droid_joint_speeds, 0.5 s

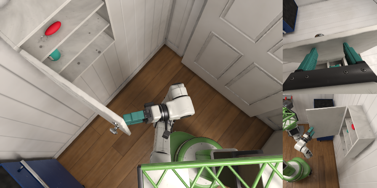R joints 102 41 5 133 -65 91 -93, 443 -229 1458, 98 16 8, -8 -2 100, 74. Torso joints 569. Camera 393 -108 2309, -1 -25 -97, -100 6 0

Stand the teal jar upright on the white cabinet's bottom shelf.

[-0.32, -0.01, -0.17, 0.17, -0.02, -0.22, 0.10, 0.22, 0.000]
